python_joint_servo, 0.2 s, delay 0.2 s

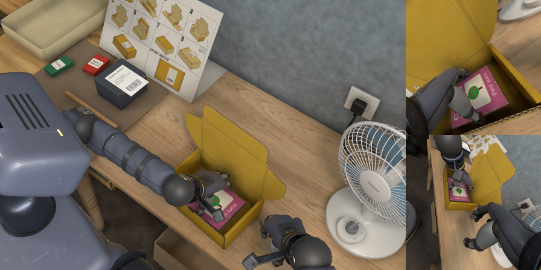R joints 37 83 -53 131 79 -45 -4, 389 -250 145, 0 0 -100, 64 77 0, 50, tips 15 14 124, 23 80 125, 7 79 125, -10 40 66, -21 39 59. L joints 49 14 -87 106 11 -92 87, 446 -39 25, 4 0 -100, -100 1 -4, 96, tips 11 13 122, 22 -108 123, 5 -108 124, -12 -109 121, -28 -102 104. Torso joints 681. Base. Camera -30 -393 1116, 46 38 -80, 64 -77 1
right.servo_j([0.650, 1.457, -0.918, 2.293, 1.374, -0.793, -0.074])
right.gripper.move(0.050)
right.move_thumb(0.015, 0.014, 0.124)
right.move_index(0.023, 0.080, 0.125)
right.move_middle(0.007, 0.079, 0.125)
right.move_ring(-0.010, 0.040, 0.066)
right.move_little(-0.021, 0.039, 0.059)
left.servo_j([0.861, 0.250, -1.517, 1.847, 0.195, -1.599, 1.522])
left.gripper.move(0.096)
left.move_thumb(0.011, 0.013, 0.122)
left.move_index(0.022, -0.108, 0.123)
left.move_middle(0.005, -0.108, 0.124)
left.move_ring(-0.012, -0.109, 0.121)
left.move_little(-0.028, -0.102, 0.104)
torso.move(0.681)
base.move(0.000, 0.000, 0.000)

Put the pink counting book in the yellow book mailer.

right.servo_j([0.652, 1.454, -0.917, 2.292, 1.375, -0.797, -0.074])
right.gripper.move(0.051)
right.move_index(0.023, 0.080, 0.126)
right.move_ring(-0.010, 0.041, 0.066)
left.servo_j([0.862, 0.254, -1.517, 1.845, 0.201, -1.598, 1.516])
left.move_thumb(0.011, 0.014, 0.122)
left.move_index(0.022, -0.109, 0.123)
left.move_middle(0.005, -0.109, 0.124)
left.move_ring(-0.012, -0.110, 0.120)
left.move_little(-0.028, -0.103, 0.103)
